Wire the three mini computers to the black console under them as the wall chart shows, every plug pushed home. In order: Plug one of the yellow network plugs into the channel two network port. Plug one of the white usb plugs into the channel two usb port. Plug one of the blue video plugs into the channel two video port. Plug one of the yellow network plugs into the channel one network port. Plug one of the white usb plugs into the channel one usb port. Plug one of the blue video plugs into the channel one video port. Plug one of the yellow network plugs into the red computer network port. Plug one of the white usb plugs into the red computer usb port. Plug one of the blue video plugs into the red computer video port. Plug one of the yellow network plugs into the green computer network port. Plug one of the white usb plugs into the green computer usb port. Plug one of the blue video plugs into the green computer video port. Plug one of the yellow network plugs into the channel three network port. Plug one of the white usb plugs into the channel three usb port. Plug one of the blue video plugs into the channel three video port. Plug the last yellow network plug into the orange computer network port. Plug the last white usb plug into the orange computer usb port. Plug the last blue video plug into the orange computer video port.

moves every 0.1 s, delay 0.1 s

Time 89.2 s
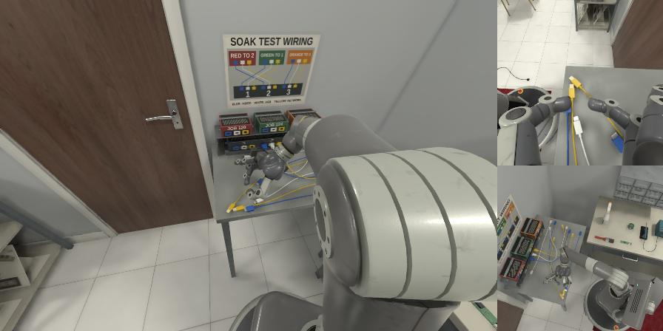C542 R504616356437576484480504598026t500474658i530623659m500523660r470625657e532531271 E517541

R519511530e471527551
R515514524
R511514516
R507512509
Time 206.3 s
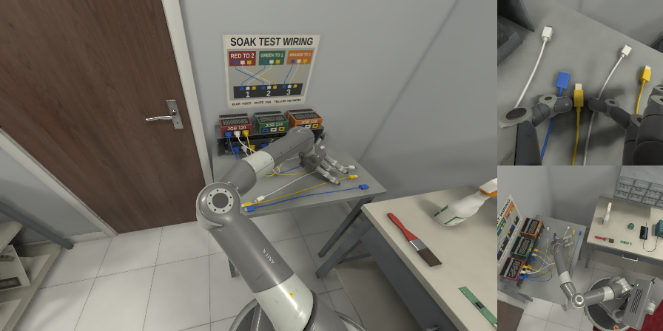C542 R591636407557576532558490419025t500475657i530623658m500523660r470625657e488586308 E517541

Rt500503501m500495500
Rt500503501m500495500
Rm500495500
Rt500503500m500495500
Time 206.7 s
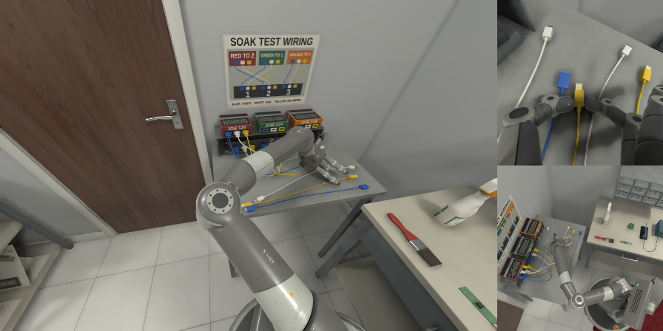C542 R590636407557576532558490419015t500478658i530623658m500517660r470625656e488586308 E517541

Rt500503499i500501499m500494497r500499501
Rt500510495i500498502m500483490r500494506
Rt500517491i500494505m500473482r500493506
Rt500519489i500491507m500472480r500493506
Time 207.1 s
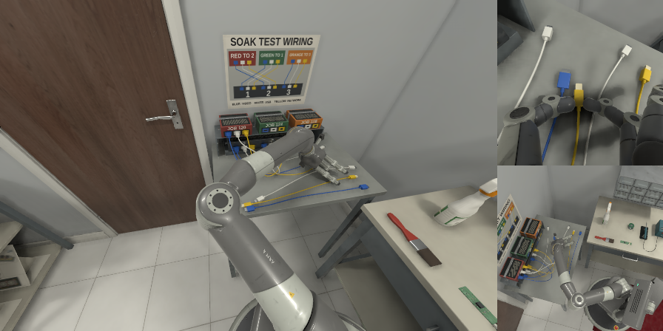C542 R590636407557576532558490419010t500480657i530622660m500513659r470624657e488586308 E517541

Ri500491507m500472481r500493506
Ri500492506r500492506
Rt500519489i500492505
Ri500493505r500492506
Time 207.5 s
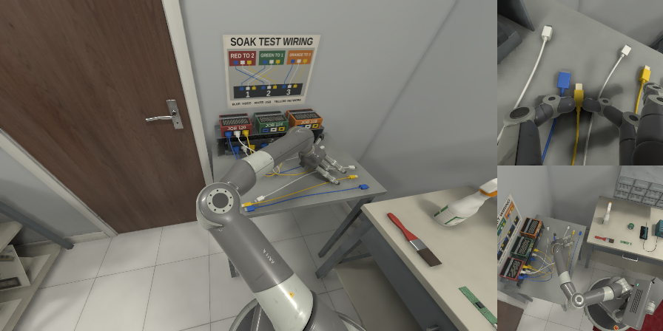C542 R591636407558576531558489419010t500480657i530612668m500513659r470622659e488586308 E517541

Ri500494504
Ri500511492m500471481r500506495
Ri500510492r500510491
Ri500511492m500471480r500511489
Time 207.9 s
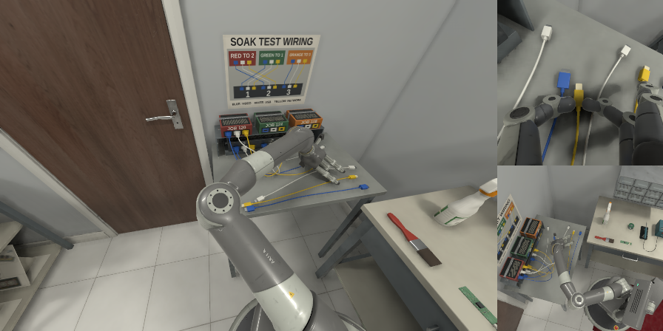C542 R591636407558576531558489419010t500480657i530608670m500513659r470622659e488586308 E517541

Rt500519489i500512490r500504496
Rr500499501
Rr500498502
Rr500497503
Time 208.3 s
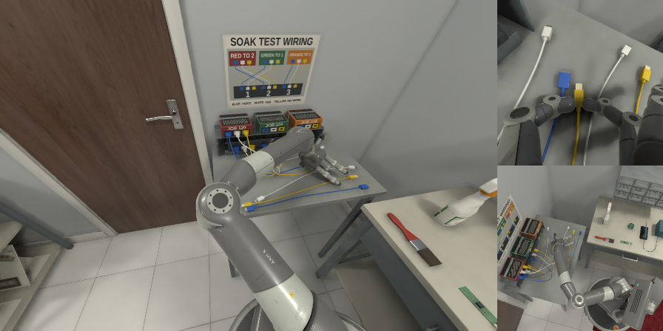C542 R591636407557576532558490419010t500480657i530624658m500513660r470629652e488586308 E517541

hold
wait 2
R501502499
R501499498500499500500
R500491496500497500500
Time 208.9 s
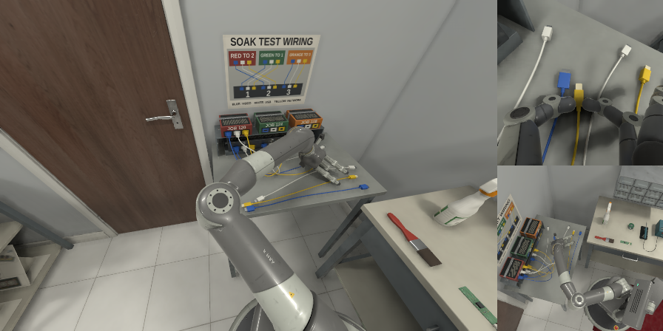C542 R590636406557576532558490419010t500481658i530625657m500513660r470627655e488586307 E517541

R499481494500495500500
R496471490500491500500
R492466486500487501500
R489464481501485501500
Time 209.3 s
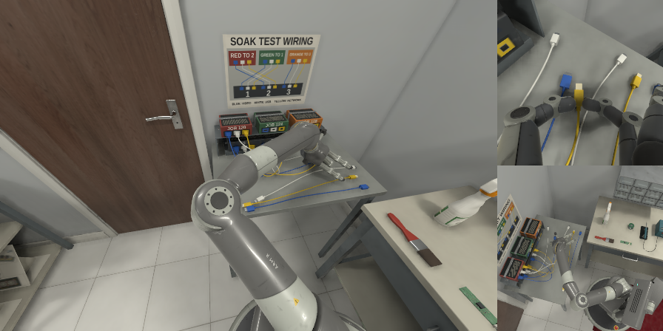C542 R589627403553576538567490426009t500481658i530625657m500513660r470627655e489578302 E517541

R487465479501484501500
R483466481500484501500
R479467484500484501500
R475471492500484501500
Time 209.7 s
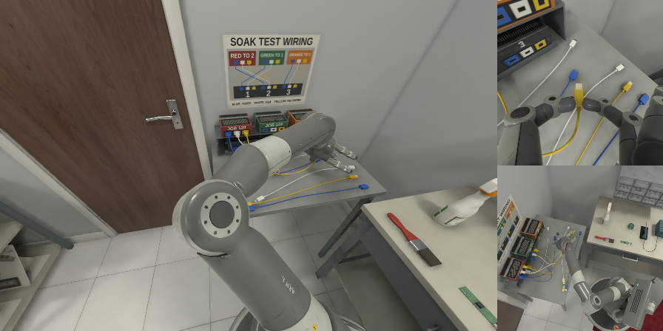C542 R581611396541576550583491445009t500481658i530625657m500513660r470627655e491558285 E517541

R472476501500484501500
R470482512500483501500
R470488520501483502500
R471494527501484502500
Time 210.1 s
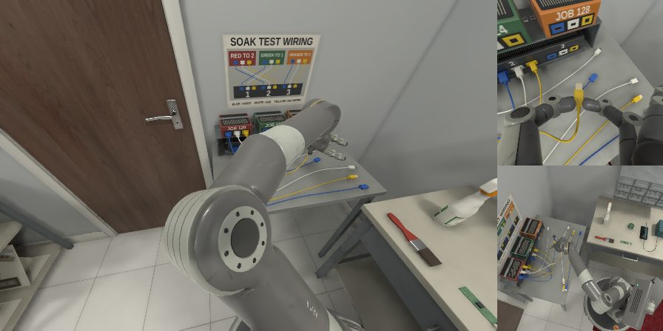C542 R568602399526577559595492469009t500481658i530625657m500513660r470627655e498546272 E517541

R473498531500484501500e511503525
R475501533500484501500e512505531
R478503532501484502500e513507534
R483504529501485502500
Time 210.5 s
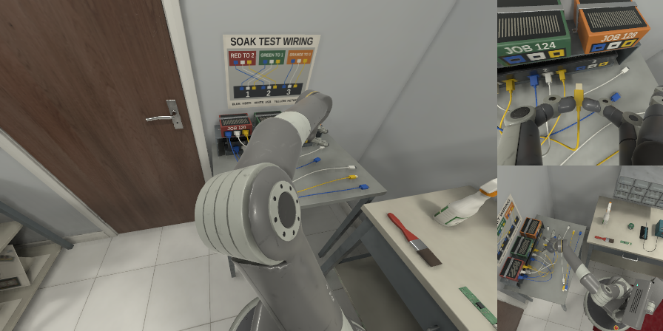C542 R555601414510577563600493493009t500481658i530625657m500513660r470627655e507542276 E517541

R486505526501488501500
R491505520501491501500
R494504513501493501500
R498503507501496501500
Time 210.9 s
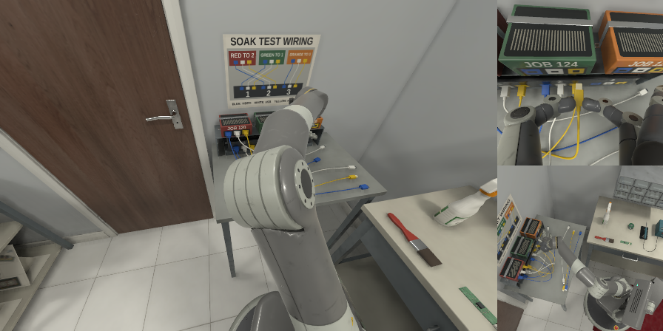C542 R549603425498577563599494510009t500481658i530625657m500513660r470627655e514543285 E517541

R500502503
R500501500500500501500
hold
hold
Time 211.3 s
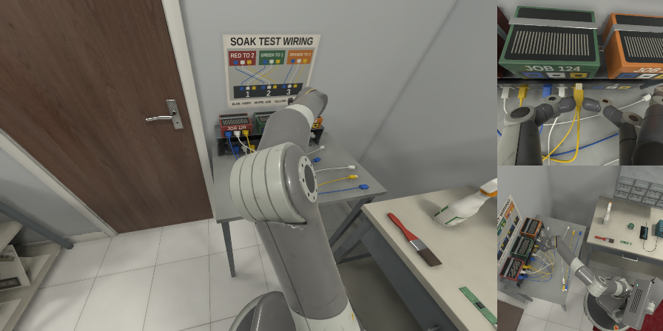C542 R548604427496577563599495512009t500481658i530625657m500513660r470627655e516543288 E517541

hold
R500499500501499500500
R500499502
R500499504
R499500506500499500500
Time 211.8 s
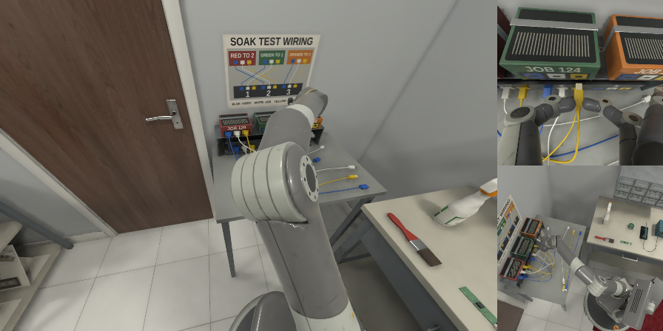C542 R548604428495577564599495513009t500481658i530625657m500513660r470627655e516543288 E517541

R499500507
R500499506
R500499504
R500499503
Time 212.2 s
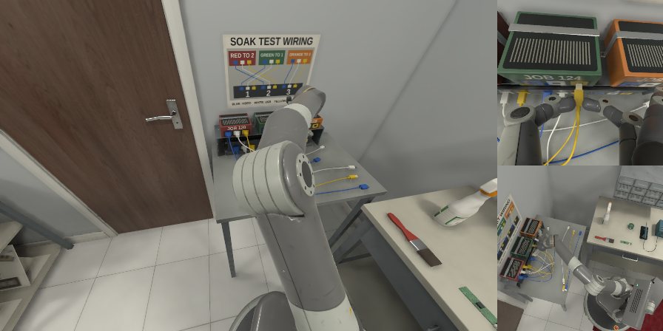C542 R547604431495577563599495514009t500481658i530625657m500513660r470627655e516545292 E517541

hold
R500499500
hold
hold
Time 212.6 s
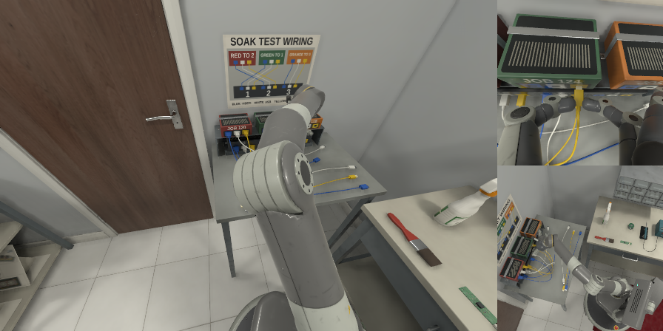C542 R547604432495577563599495514009t500481658i530625657m500513660r470627655e516546293 E517541

R500500501
R500500503
R500500505
R499501506
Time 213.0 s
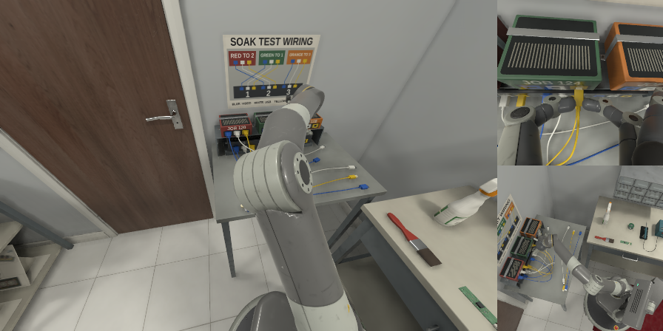C542 R547604433494577563599496514010t500481658i530625657m500513660r470627655e516546294 E517541

R499501507
R499501505
Ri500503497r500499501
Ri500506494
R500501504
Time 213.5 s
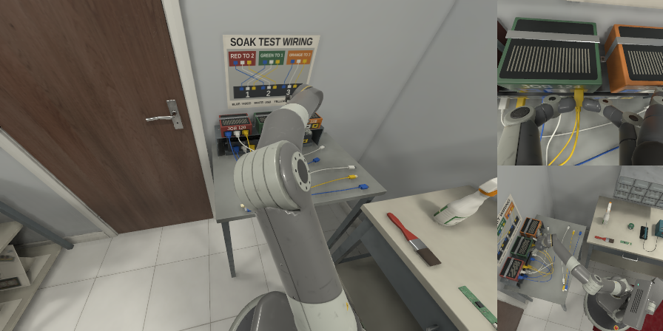C542 R547604435494577563599496514010t500481657i530626656m500514660r470626655e516547296 E517541

hold
Rt500514492i500499500m500477486
R500501503t500505498i500498502m500491496
Rt500499500m500500501
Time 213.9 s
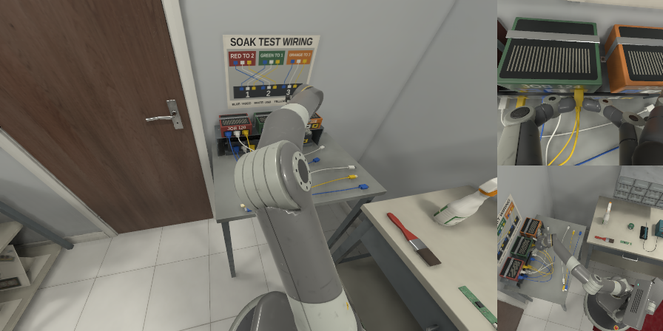C542 R547604435494577563599496514010t500481657i530629652m500513660r470626656e517547296 E517541

R500501501t500498500i500499502m500502500
R500500499t500496500i500500501m500503500
R501500497t500496500i500499501m500504500
Rt500495500i500497503m500506500
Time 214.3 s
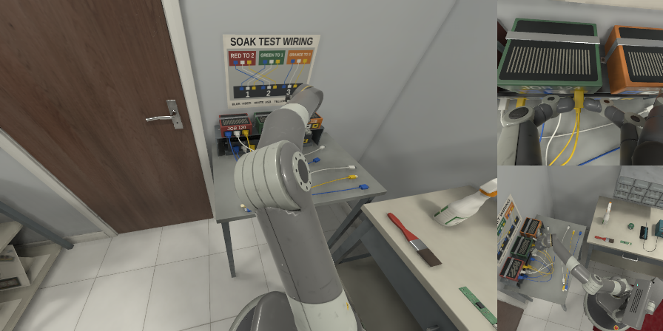C542 R547604435495577564599495514015t500478657i530629653m500516660r470626656e516547295 E517541

Rt500499500i500496504
Rm500503500r500499501
R501499498i500497503
Rt500501501i500497503
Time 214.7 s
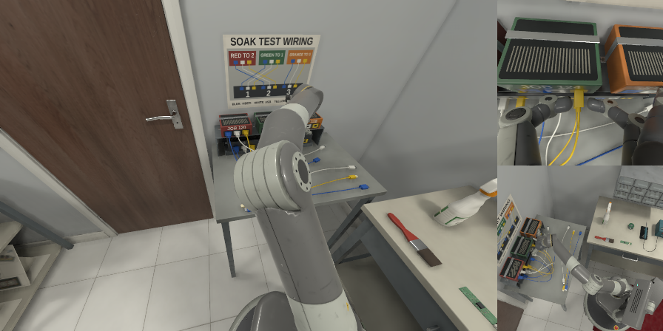C542 R547604435495577564599495514023t500476657i530627655m500521660r470625657e516547295 E517541

hold
Ri500496503
R500498498500499500500
R501496497
R502493495
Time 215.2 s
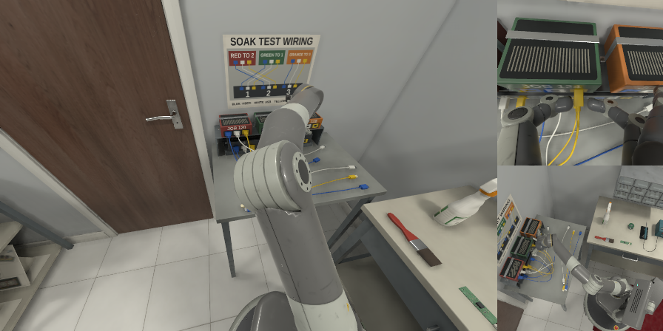C542 R547603434495577563599495514022t500476658i530624657m500521660r470625657e517547294 E517541

R504488492
R510486488500500499500i500501500
R518487483i500502499
R526492482501501499500
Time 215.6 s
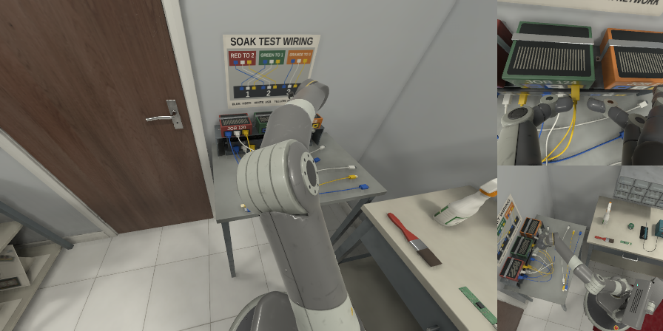C542 R550599431495577563599495514022t500476658i530624657m500521660r470625657e518544292 E517541

R534498484501501498500e500504508
R539505489500501498500e501508516
R542511495500502498500e504511522
R543514500e506515527
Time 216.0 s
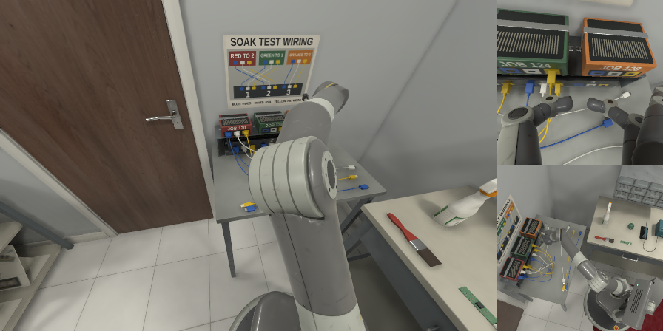C542 R565599425498577564599492512022t500476658i530625657m500521660r470625657e522541289 E517541

R541516505501501499500
R539518509501502498500
R538519512
R536520515501501498500
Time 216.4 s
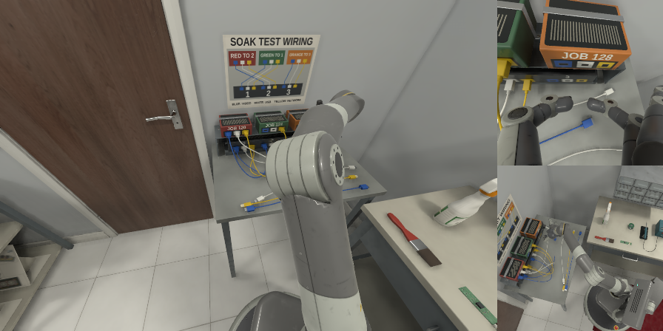C542 R583607429501576564599490510022t500476658i530625657m500521660r470625657e529544297 E517541

R535521517501502498500
R532522519501502498500
R529524521501501498500
R526524520501501498500
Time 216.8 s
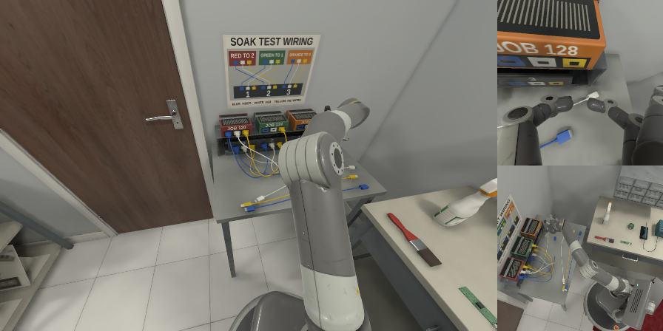C542 R598616437505576564599487509022t500476658i530625657m500521660r470625657e537551309 E517541

R521524517501502498500e504533530
R514522513e500530525
R508518509
R506512504501501499500
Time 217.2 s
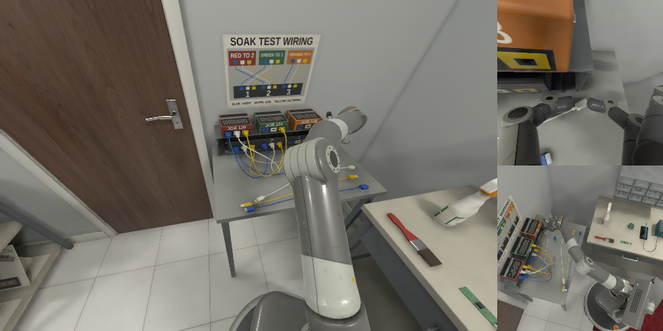C542 R607627445507576564599485507022t500476658i530625657m500521660r470625657e543562320 E517541

R503508501
hold
R501502499
hold
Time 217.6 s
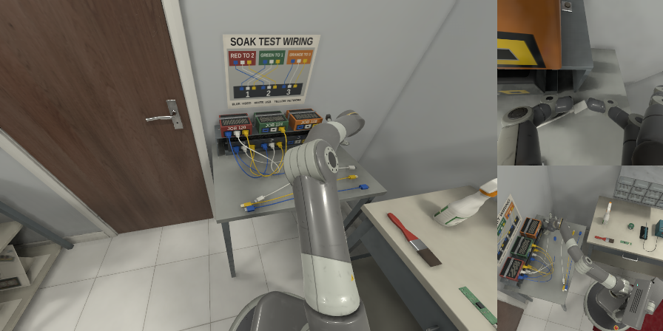C542 R607629446508576565599484506022t500476658i530625657m500521660r470625657e543563321 E517541

hold
hold
R501503498t500498500m500502500
R501508498
R501513498
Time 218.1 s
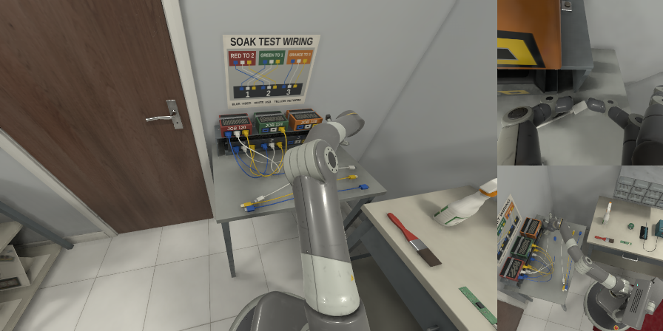C542 R607630446508576565599484506023t500476658i530625657m500522660r470625657e543564322 E517541

R501515498
R501511498
R501506498
R501504497
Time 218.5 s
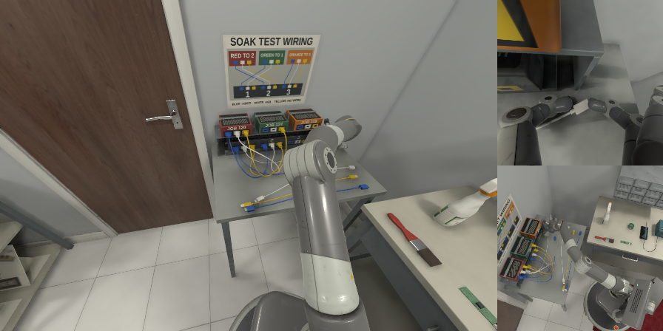C542 R607635446508576565599484506025t500475658i530625657m500523660r470625657e543564322 E517541

R502504494
R503504488
R505503483
R506504479m500501502
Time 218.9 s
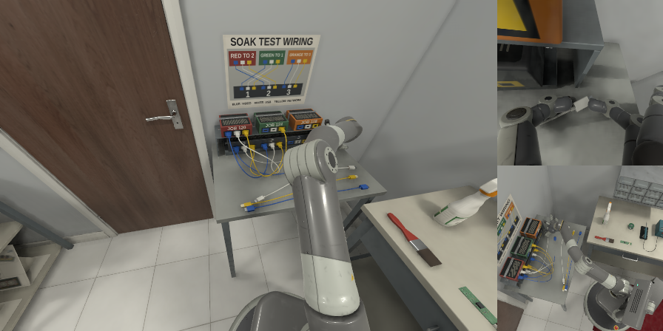C542 R608635444508575565598484506026t500475658i530625657m500523659r470625657e543563321 E517541

R506501477m500500501
R505500481
R504500488e490506504
hold
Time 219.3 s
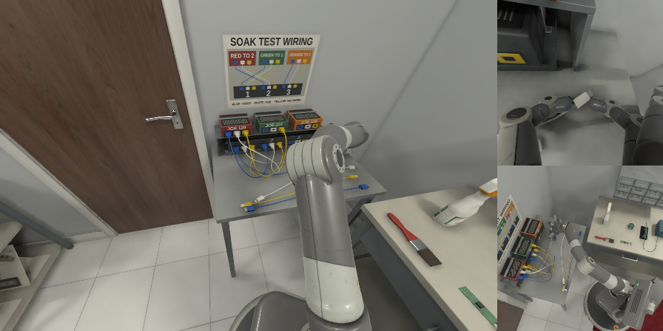C542 R610635436508575565599484506026t500474658i530625657m500524661r470625657e543557316 E517541

hold
hold
hold
R501498498
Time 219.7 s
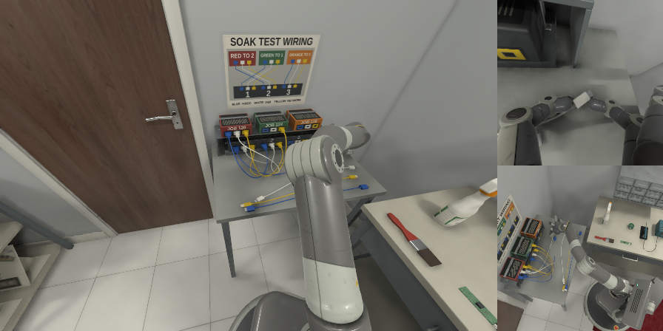C542 R610635435508576565599484506026t500474658i530625657m500524661r470625657e542557316 E517541

R501496499
R501492499501502500500
R501490499500504500500
R500489498500506501500
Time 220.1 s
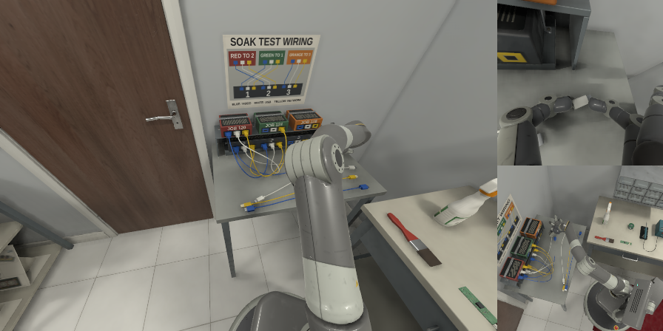C542 R610633435509575565599484505026t500474658i530625657m500524661r470625657e541557316 E517541

R499492498500509501500
R499495497500512501500
R498497497500514501500
R498498497500515500500
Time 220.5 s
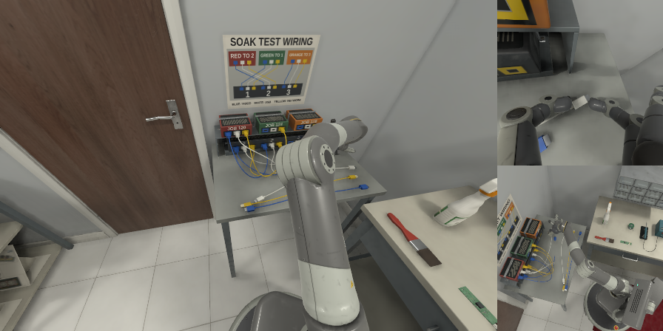C542 R609629435516576563599486492026t500474658i530625657m500524661r470625657e536558315 E517541

R497498497500514500500
R497498496500514500500
R498498496501515501500
R497499497501514501500
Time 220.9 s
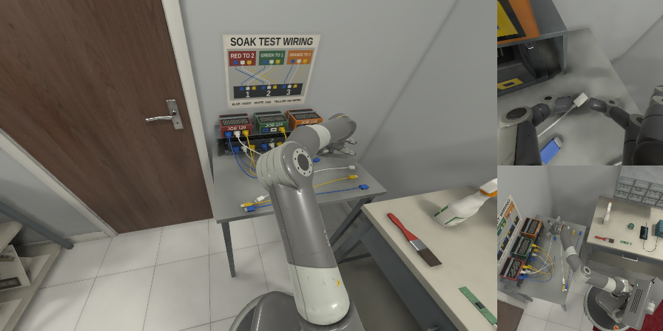C542 R608628433530576558594487470026t500474658i530625657m500524661r470625657e525563316 E517541

R498499496500514500500
R497499496500514500500
R497499496500514500500
R497499496500514500500
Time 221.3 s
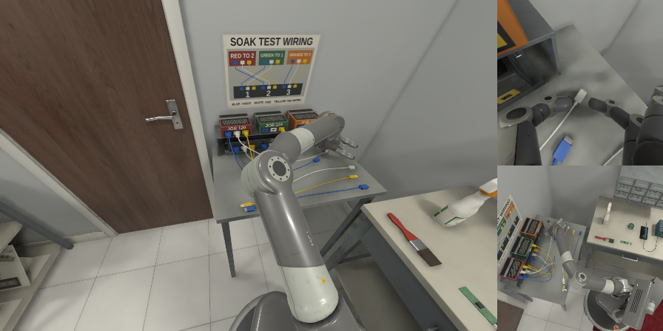C542 R607628432541576551585488449026t500474658i530625657m500524661r470625657e517571319 E517541

R498500496501514500500e486538514
R498501497501513501500
R499502497500511501500
R500501497500507500500
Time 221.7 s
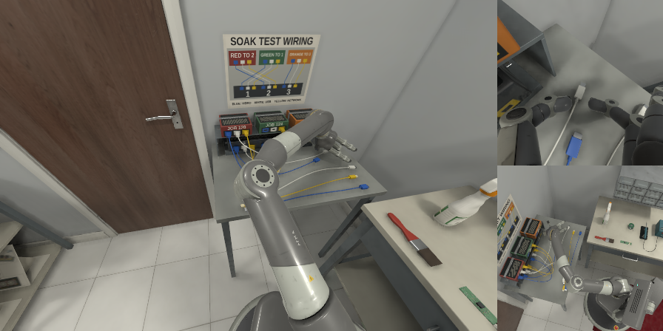C542 R606627431550576542573490432026t500474658i530625657m500524661r470625657e512580322 E517541

R500501498500504500500
hold
hold
hold
